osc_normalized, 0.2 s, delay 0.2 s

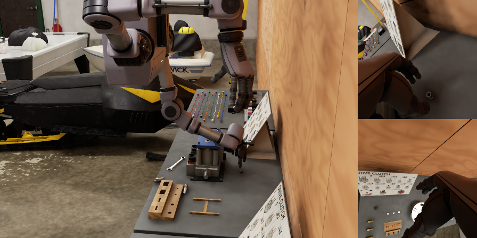R 376 -456 1452, -40 23 -89, 71 -54 -46, 96, tips 15 -12 123, 26 105 124, 5 106 125, -16 106 122, -40 102 103. L 406 355 861, 0 0 -100, -16 -99 0, 50, tips 15 -15 124, 24 -81 126, 5 -78 125, -11 -40 66, -27 -38 60. Base. Camera 427 -1519 1753, -16 93 -33, 99 17 -2

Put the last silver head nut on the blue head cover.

[0.000, 0.000, 0.000, 0.000, 0.000, 0.000, -1.00, 0.000, 0.000, 0.000, 0.000, 0.000, 0.000, 0.000, 0.000, 0.000, 0.000, 0.000, 0.000, 0.000, 0.000, 0.000, 0.000, 0.000, 0.000, 0.000, 0.000, 0.000, 0.46, 0.000, -0.017, 0.000, -0.004, 0.006, 0.000, 0.000, 0.000, 0.000, 0.000, 0.000, 0.000, 0.000, 0.000, 0.000, 0.000, 0.000, 0.000]
